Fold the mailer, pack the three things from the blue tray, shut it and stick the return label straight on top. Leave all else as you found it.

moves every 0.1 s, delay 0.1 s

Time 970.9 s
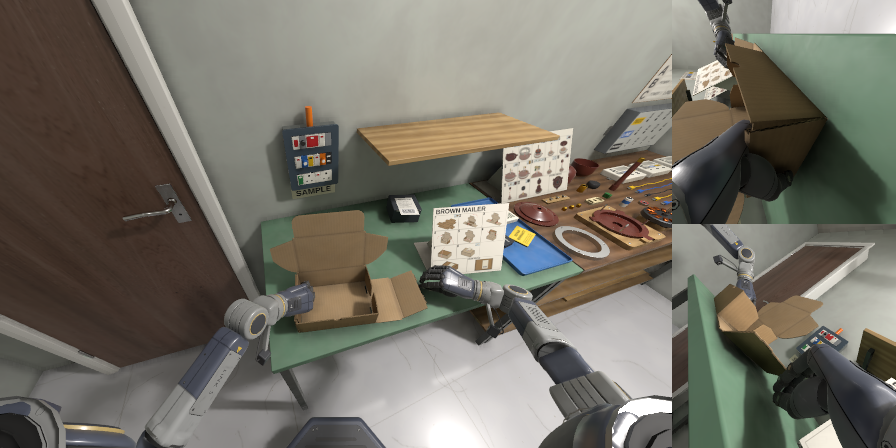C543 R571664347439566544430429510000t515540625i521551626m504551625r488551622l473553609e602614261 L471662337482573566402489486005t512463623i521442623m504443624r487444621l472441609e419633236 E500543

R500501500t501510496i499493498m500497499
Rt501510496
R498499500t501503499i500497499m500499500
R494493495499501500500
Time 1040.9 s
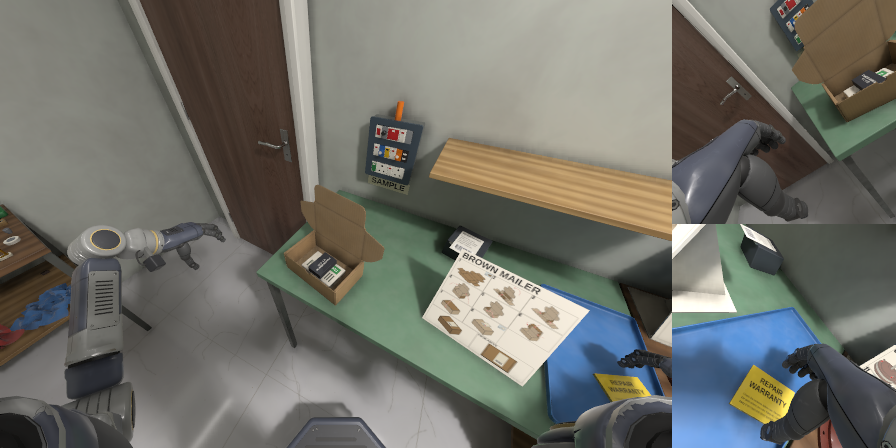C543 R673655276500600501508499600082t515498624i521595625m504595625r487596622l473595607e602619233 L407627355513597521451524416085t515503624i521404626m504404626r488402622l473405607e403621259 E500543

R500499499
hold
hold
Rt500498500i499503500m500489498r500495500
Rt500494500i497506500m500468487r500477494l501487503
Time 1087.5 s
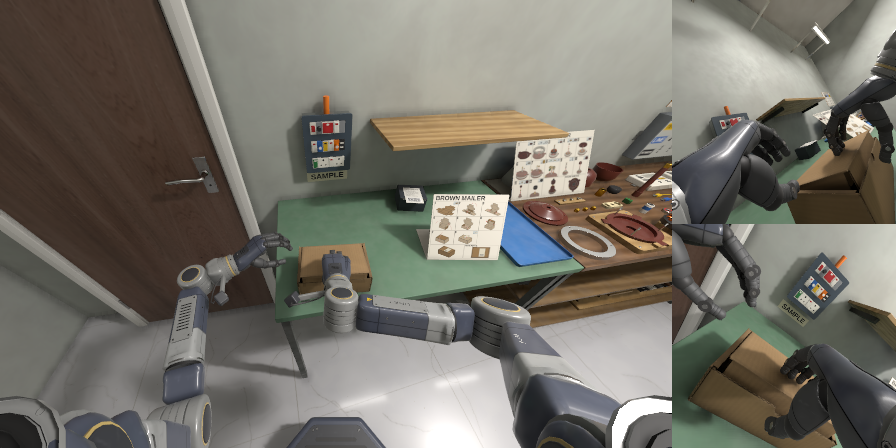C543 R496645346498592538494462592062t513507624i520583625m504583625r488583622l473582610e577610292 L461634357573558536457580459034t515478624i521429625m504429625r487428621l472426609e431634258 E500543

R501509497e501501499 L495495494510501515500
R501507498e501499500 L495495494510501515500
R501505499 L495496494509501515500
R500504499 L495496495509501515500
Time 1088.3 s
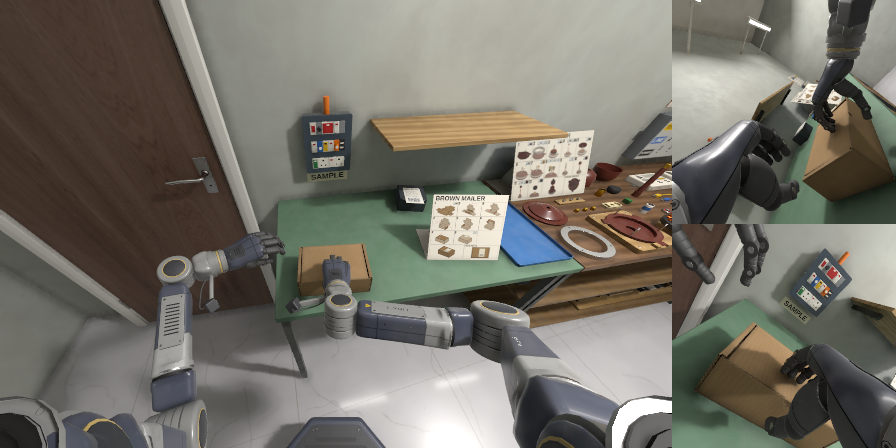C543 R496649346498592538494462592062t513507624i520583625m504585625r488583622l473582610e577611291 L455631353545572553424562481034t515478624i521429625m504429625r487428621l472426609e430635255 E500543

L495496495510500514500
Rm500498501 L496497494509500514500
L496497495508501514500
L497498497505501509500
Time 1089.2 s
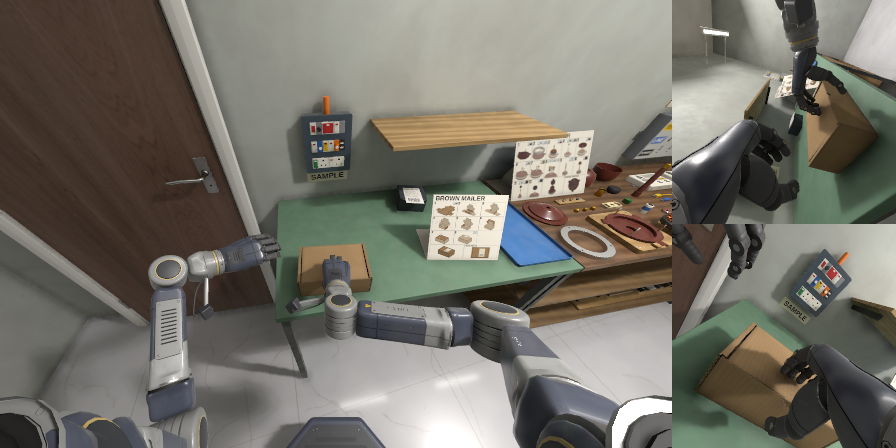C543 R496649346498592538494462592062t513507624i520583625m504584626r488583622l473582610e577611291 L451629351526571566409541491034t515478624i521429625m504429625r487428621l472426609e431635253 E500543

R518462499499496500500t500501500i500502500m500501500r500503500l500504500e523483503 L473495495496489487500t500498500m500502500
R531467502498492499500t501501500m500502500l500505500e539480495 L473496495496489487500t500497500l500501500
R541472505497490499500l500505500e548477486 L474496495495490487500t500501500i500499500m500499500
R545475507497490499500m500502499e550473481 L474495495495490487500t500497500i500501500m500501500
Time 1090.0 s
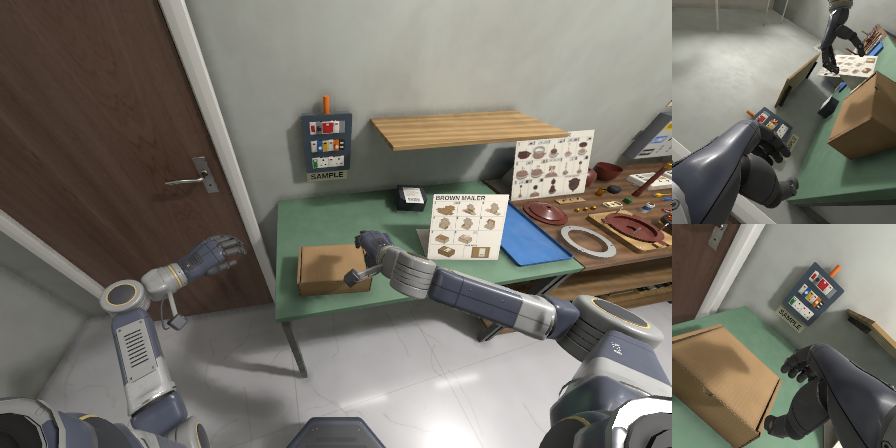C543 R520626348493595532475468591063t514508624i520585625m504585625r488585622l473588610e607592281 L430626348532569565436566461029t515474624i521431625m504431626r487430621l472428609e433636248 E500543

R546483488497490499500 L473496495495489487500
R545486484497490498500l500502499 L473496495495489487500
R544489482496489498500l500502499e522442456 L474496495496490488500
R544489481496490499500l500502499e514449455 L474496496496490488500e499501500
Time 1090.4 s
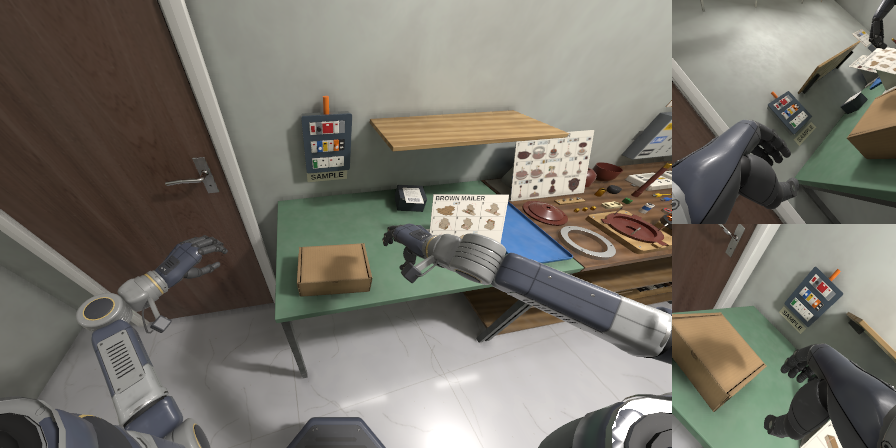C543 R542618344491596526458473587062t515508624i520585625m504586625r488585622l473586610e623574262 L417625347535567566461574446030t515476624i521431625m504431625r487430621l472428609e433637248 E500543

R543489482497491499500l499503499e508475455 L474496496495490488500e496500498
R542489483497491499500l499503499e504499458 L475497495495490488500e496500497
R542489482497490499500e502514461 L475497495496490488500
R543489481497489499500e499519468 L474497496496489487500
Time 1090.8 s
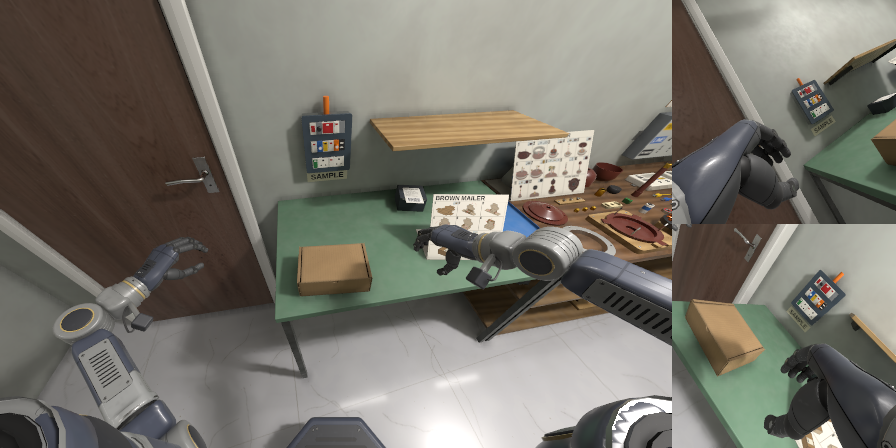C543 R562613336490597520446478581062t515508624i520585625m504586625r488585622l473585610e627561242 L406623345537565566484575436030t515476624i521431625m504431625r487430621l472428609e432636247 E500543

R544489480496489499500e498518473 L473496496496489487500
R543489480496489499500e497514482 L473496495495490488500
R529491485497491499500e499506489 L481497496496492491500
R511497493e500501498 L492499498e499501500
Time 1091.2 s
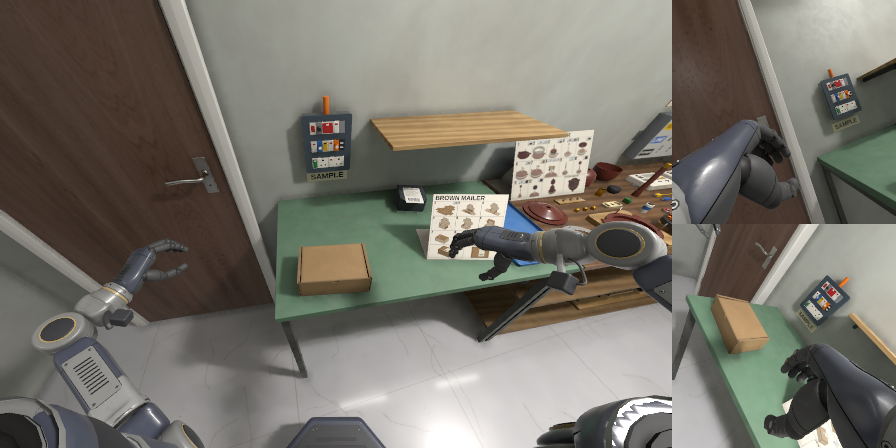C543 R578609329488598515435481574062t515508624i520585625m504586625r488585622l473585610e626568229 L396622344539562568506572431030t515476624i521431625m504431625r487430621l472428609e430636248 E500543

Re500501503
R499500500
hold
R500500498500500500500
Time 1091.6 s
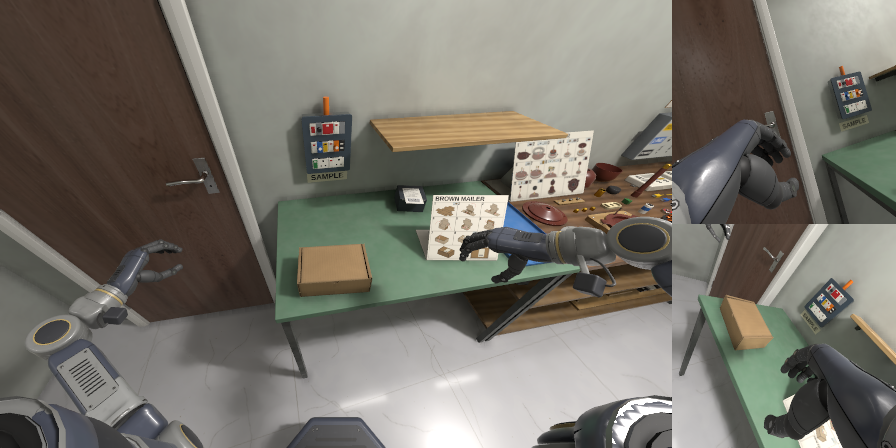C543 R584608326488598513431483570062t515508624i520585625m504586625r488585622l473585610e626570228 L392622344539562568514570430030t515476624i521431625m504431625r487430621l472428609e430636247 E500543

hold
hold
L499499499
hold
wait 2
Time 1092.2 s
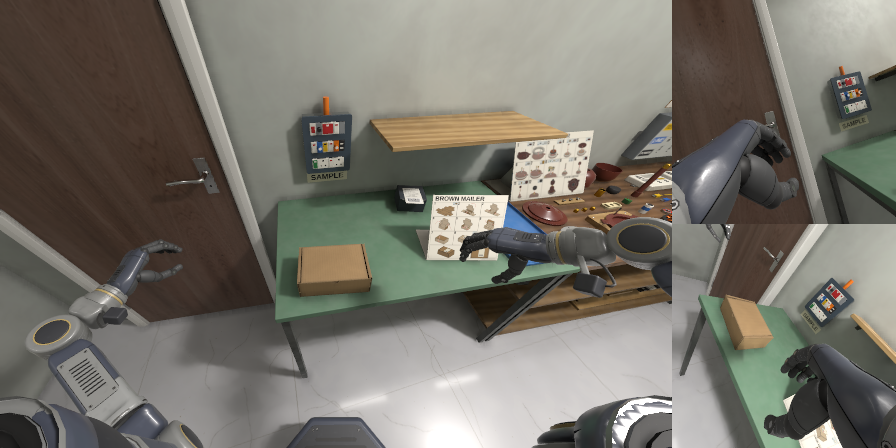C543 R584608326488599512431483570062t515508624i520585625m504586625r488585622l473585610e626570228 L392622344539562568513570430030t515476624i521431625m504431625r487430621l472428609e430636248 E500543

B501498499
B505493497
L500500500 B509487495
B514481492
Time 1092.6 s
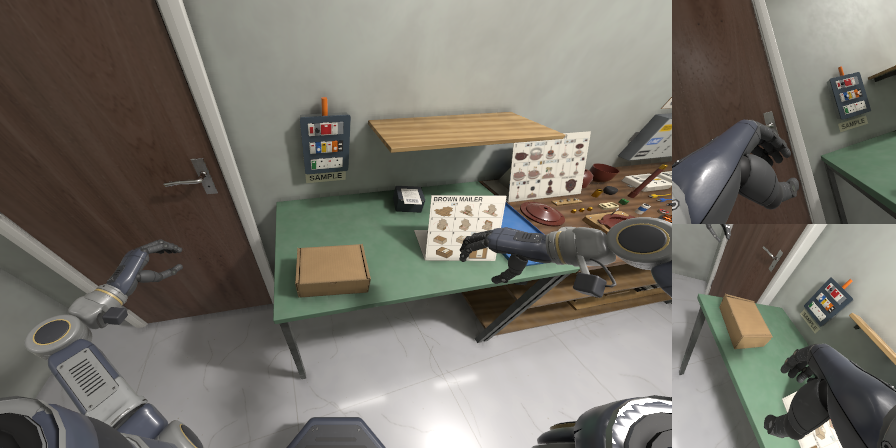C543 R584608326488599513431483570062t515508624i520585625m504586625r488585622l473585610e626570229 L392622344539561569514570430030t515476624i521431625m504431625r487430621l472428609e430636248 E500543

L503499501 B518475490
B522469487
B525463485
B528459483
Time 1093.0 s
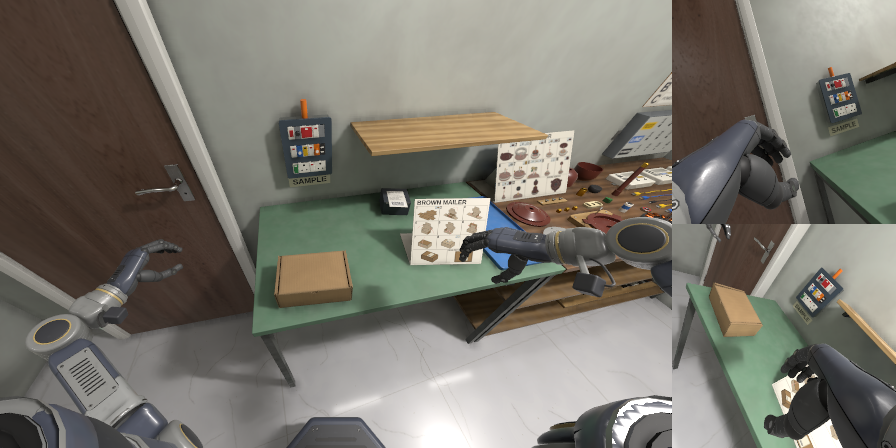C543 R584608326488599513431483570062t515508624i520585625m504586625r488585622l473585610e626570229 L392622344539561568513570430030t515476624i521431625m504431625r487430621l472428609e431636248 E500543

B530455482
B533451480
B536448479
B538445478
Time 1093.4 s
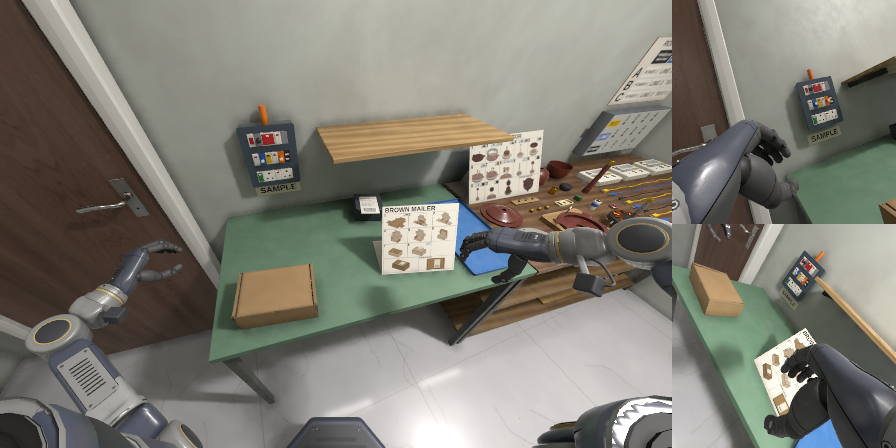C543 R584608326488599513431483570062t515508624i520585625m504586625r488585622l473585610e623570228 L392622344539561568513570430030t515476624i521431625m504431625r487430621l472428609e427636245 E500543

B538443477
B539442476
B540441476
B540441476
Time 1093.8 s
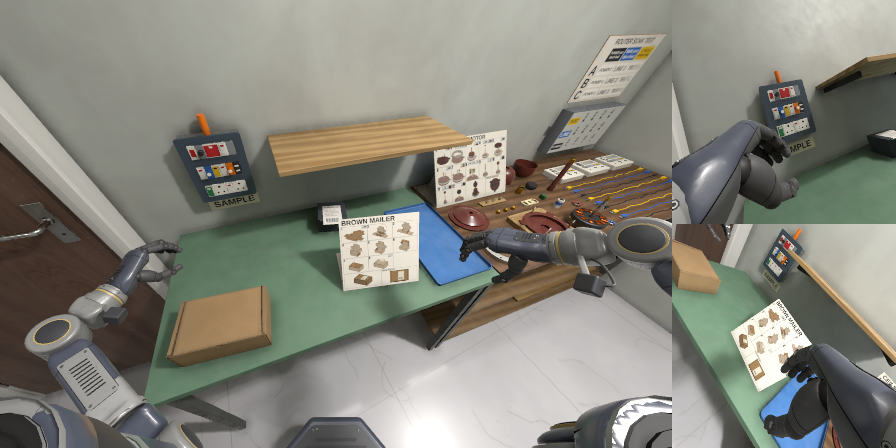C543 R584608326488599512431483570062t515508624i520585625m504586625r488585622l473585610e622570227 L392622344539562568513570430030t515476624i521431625m504431625r487430621l472428609e427636245 E500543

B539442476
B538444477
B537446478
B535448479
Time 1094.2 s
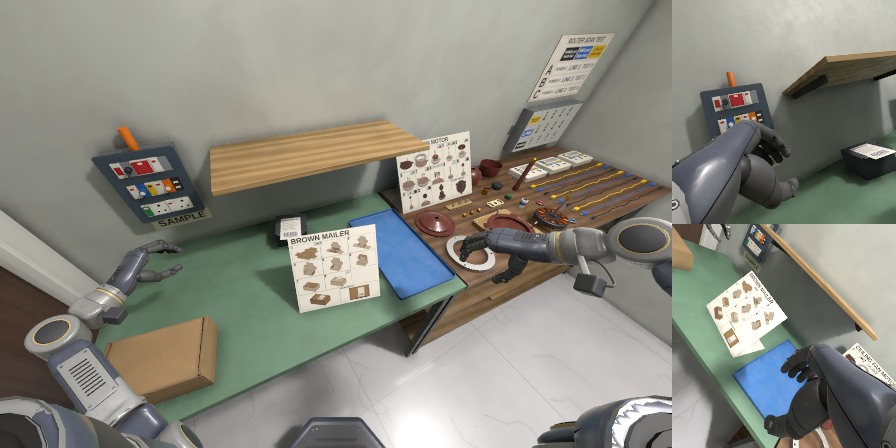C543 R584608326488599512431483570062t515508624i520585625m504586625r488585622l473585610e622570227 L392622343539562568513570430030t515476624i521431625m504431625r487430621l472428609e427636245 E500543

B533452480
R499499499 B530456482
B527460483
B524465486
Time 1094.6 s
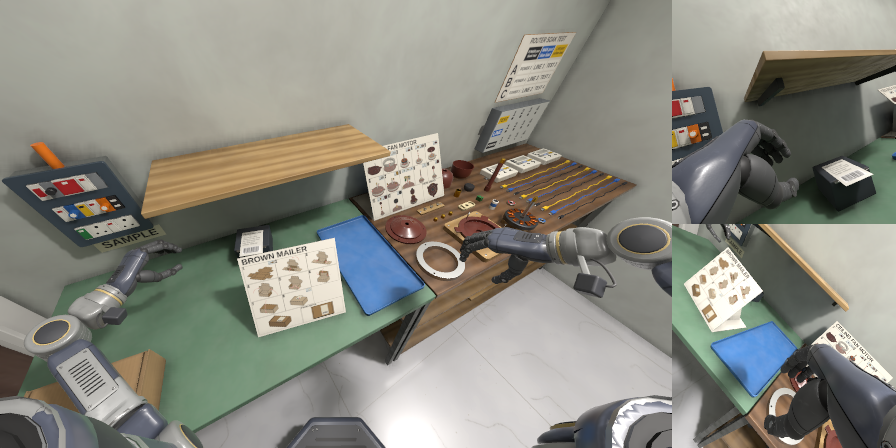C543 R583608326488598512431483570062t515508624i520585625m504586625r488585622l473585610e623570227 L392622343539562568513570430030t515476624i521431625m504431625r487430621l472428609e427636245 E500543

B521471488
B517476490
B512482492
B508488495
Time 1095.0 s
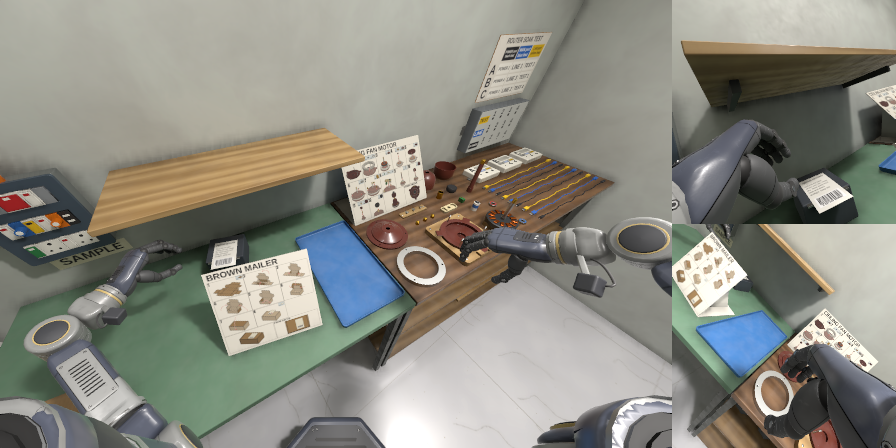C543 R583608326488598512431483570062t515508624i520585625m504586625r488585622l473585610e624570227 L392622343539562568513570430030t515476624i521431625m504431625r487430621l472428609e428636246 E500543

B504495498
hold
hold
hold
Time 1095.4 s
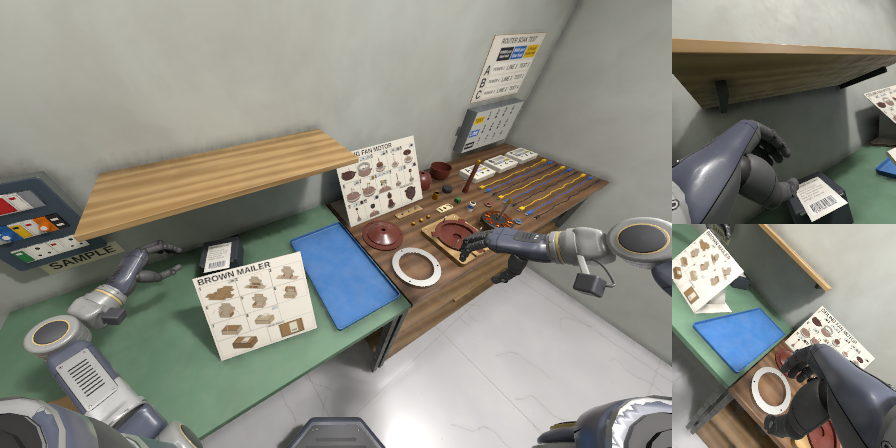C543 R583608326488598512431483570062t515508624i520585625m504586625r488585622l473585610e625570228 L392622343539562568513570430030t515476624i521431625m504431625r487430621l472428609e429636247 E500543

hold
hold
hold
hold
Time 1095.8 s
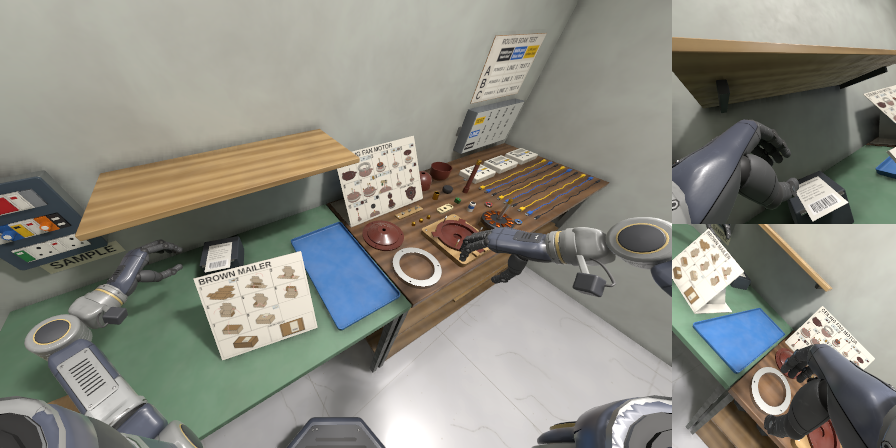C543 R584608326488599512431483570062t515508624i520585625m504586625r488585622l473585610e626570228 L392622344539562568513570430030t515476624i521431625m504431625r487430621l472428609e430636248 E500543

hold
L502513500504500500500
L505527502507500500500
L506533502509500500500
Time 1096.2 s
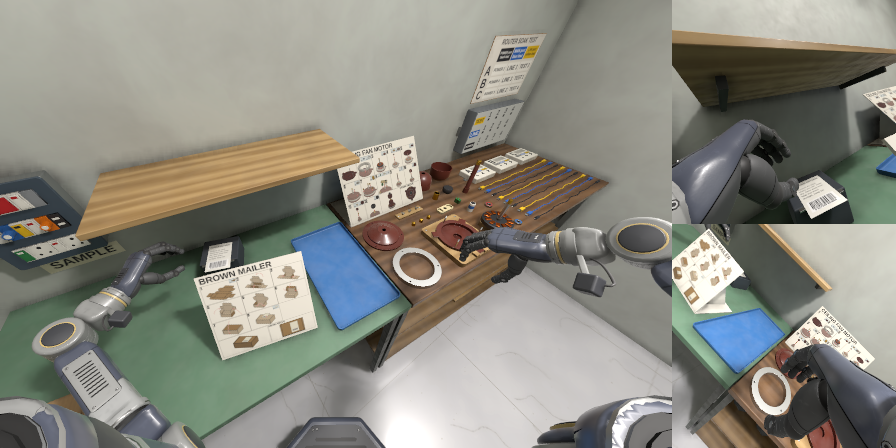C543 R584608326488599512431483570062t515508624i520585625m504586625r488585622l473585610e626570228 L393626344539559571513572432030t515476624i521431625m504431625r487430621l472428609e431636247 E500543

L505532502509500500500
L505532502509500500500
L504531502509500500500
L505532502508501500500
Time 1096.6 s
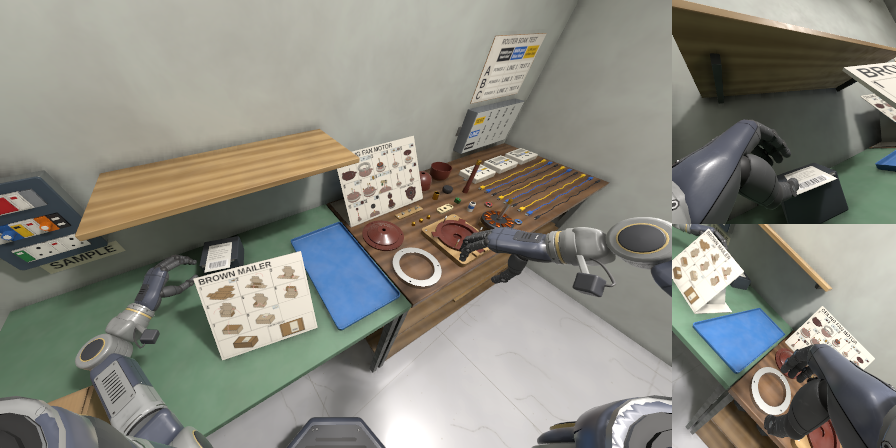C543 R584608326488599512431483570062t515508624i520585625m504586625r488585622l473585610e626570228 L395639346539549578513581443030t515476624i521431625m504431625r487430621l472428609e436637246 E500543

L505530502508500500500
L503518501
hold
hold
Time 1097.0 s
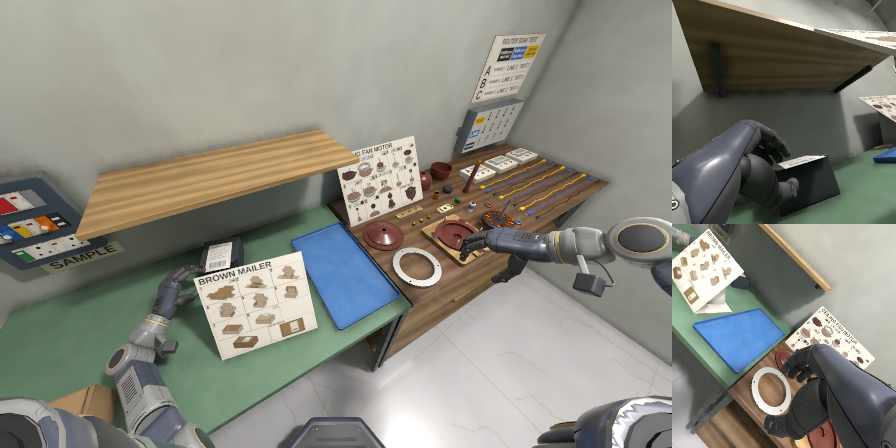C543 R584608326488599512431483570062t515508624i520585625m504586625r488585622l473585610e626570228 L397649347539542582514586450030t515476624i521431625m504431625r487430621l472428609e436637247 E500543

hold
Rt505502501i501504500
Rt531519499i502516498m500509501r500505500l499504499
Rt552543486i504539487m500528501r499515499l497510497
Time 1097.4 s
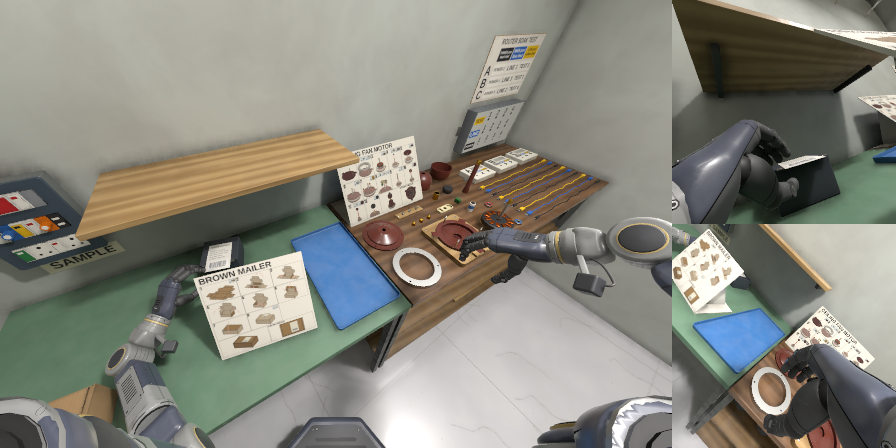C543 R584608326488599512431483570062t518509625i521587625m504586625r488586622l473585610e626570228 L397649347539542582513586450030t515476624i521431625m504431625r487430621l472428609e436637247 E500543

Rt550565468i505548477m500550491r497535493l492521491
Rt520573455i504539476m500551481r495551479l489530481
Rt489560459m500538478r496542478l490528478
Rt484532478i501509491l494517485
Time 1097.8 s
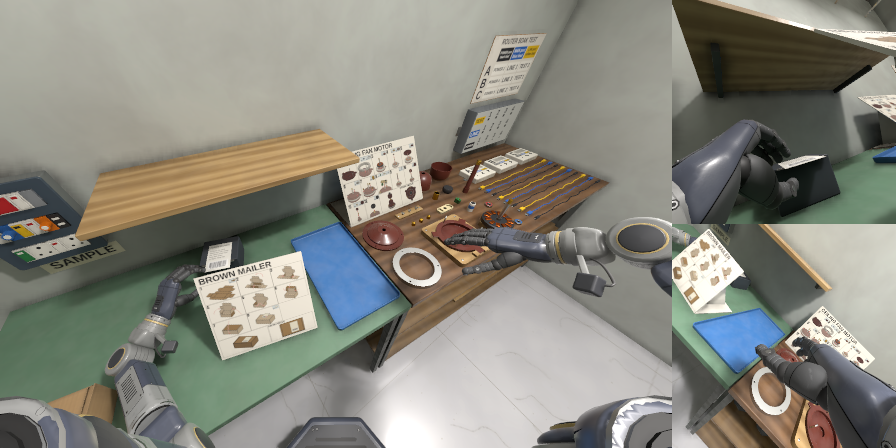C543 R584608326488599512431483570042t575582588i526638603m504640614r484631610l465609599e626570228 L397649347539542582513585450030t515476624i521431625m504431625r487430621l472428609e436637247 E500543

Rt486512493m500509492r499508492
Rt494503500l499503496
Rt496502500l499502497 L502500504
Rm500500499l500499500 L507500514501501500500
